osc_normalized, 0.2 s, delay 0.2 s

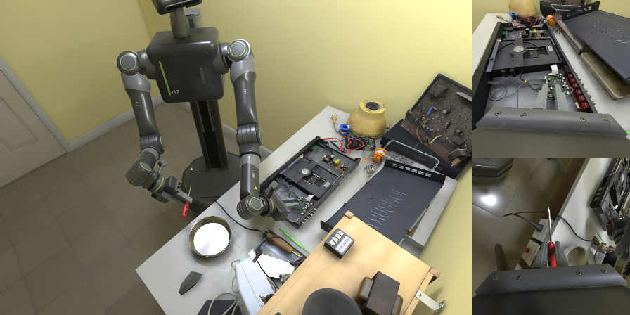R 584 -1 68, 1 60 -80, 7 79 60, 14. L 600 396 43, -39 76 -52, 89 45 0, 13. Camera 1127 253 846, -70 -6 -72, 0 100 -9

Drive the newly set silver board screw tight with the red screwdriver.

[0.000, 0.003, 0.123, 0.000, 0.000, 0.000, 0.98, -0.001, 0.001, 0.123, 0.000, 0.000, 0.000, 0.76]
